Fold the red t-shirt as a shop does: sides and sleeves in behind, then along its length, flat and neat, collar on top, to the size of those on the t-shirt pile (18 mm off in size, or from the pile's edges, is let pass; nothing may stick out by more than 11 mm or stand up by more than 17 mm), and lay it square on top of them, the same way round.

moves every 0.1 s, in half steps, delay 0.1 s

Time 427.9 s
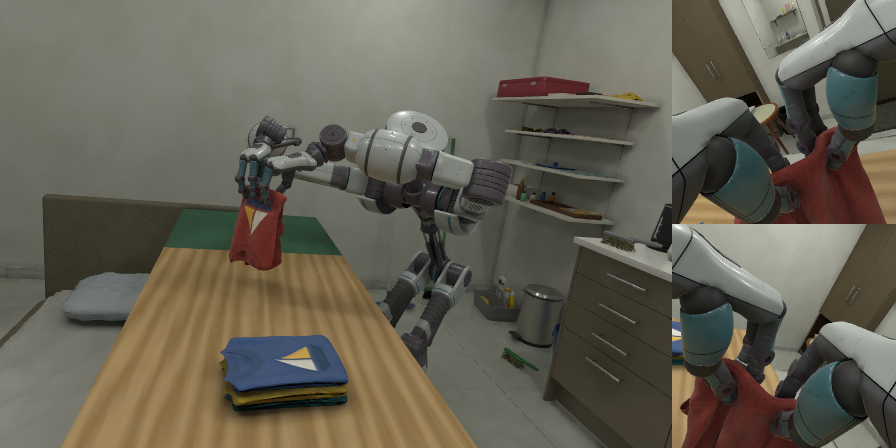C513 R446566590504595468460472413000t520544654i530566655m503563655e434556739 L458566580468595498579528555000t523456654i529434656m503439655e609536568

R506502483499508503500 L504500479498508501500
R505500485499506503500 L500498484
R503500489499506503500 L501500486499504503500
R503500494
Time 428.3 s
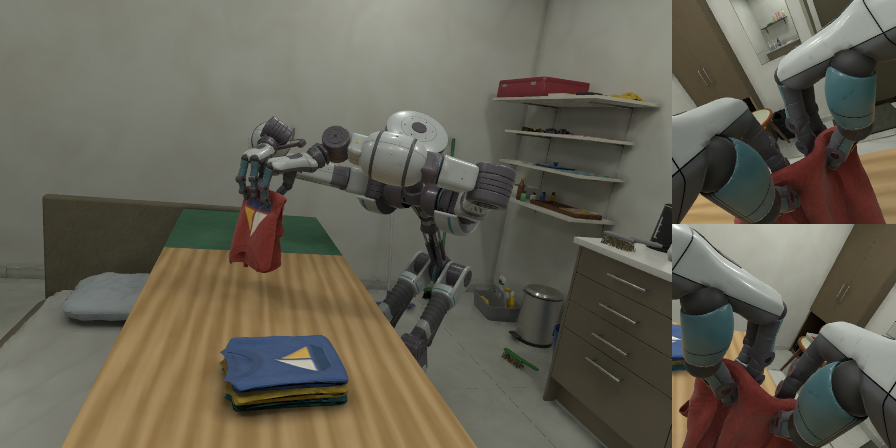C513 R447566586501595467455471415000t520544654i530566655m503563655e435555735 L459566575467594499581529550000t523456654i529434656m503439655e611538567

L501500497500502500500
hold
hold
hold
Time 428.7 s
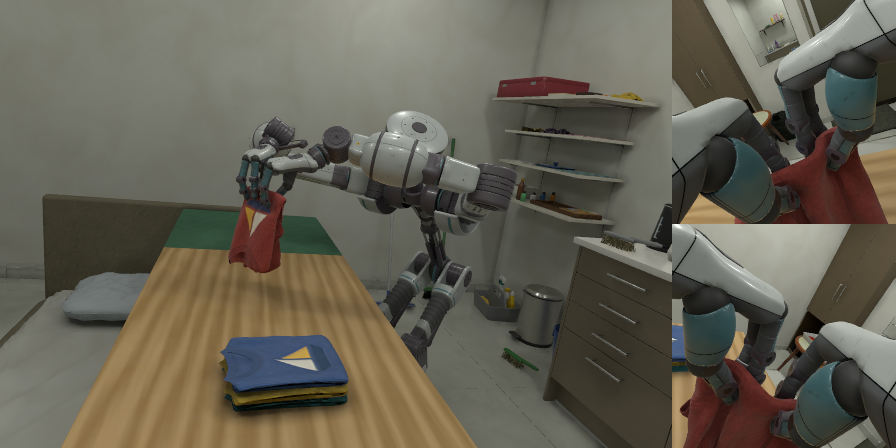C513 R447566585500594467454471416000t520544654i530566655m503563655e435555734 L459566574467594499582529549000t523456654i529434656m503439655e612539567

R500500500
hold
hold
hold
